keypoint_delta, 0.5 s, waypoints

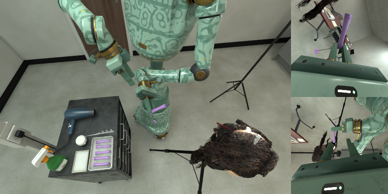R -73 406 369, 43 89 -14, -9 20 98, 44. L 5 572 310, 20 17 -96, -64 -72 -26, 16. Camera 1744, -3 83 56, 100 4 0

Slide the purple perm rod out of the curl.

R521561492505487485531485475 L465498538470472499469464485
